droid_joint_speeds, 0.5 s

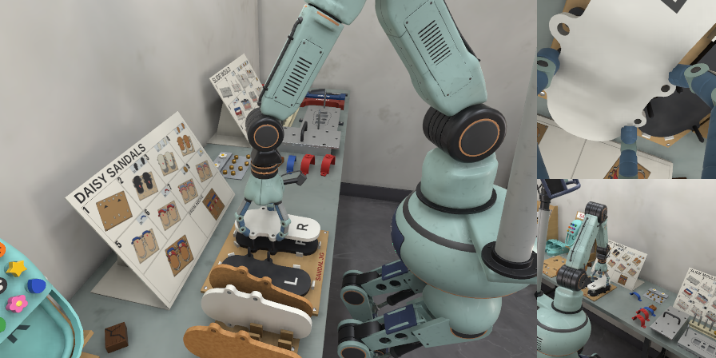R joints -19 21 121 -4 28 -71, 362 139 62, 0 3 -100, -5 100 3, 92, tips 0 -70 146, 39 26 146, -38 25 147. Torso joints 203. Base. Camera 201 724 587, 21 -81 -54, -97 -24 -1

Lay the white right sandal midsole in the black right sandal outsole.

[0.03, 0.04, 0.01, 0.03, -0.07, -0.05, 0.46, 0.000, 0.000, 0.000, 0.000, 0.000, 0.000, 0.000, 0.000, 0.000, 0.000, 0.000, 0.000, 0.000]
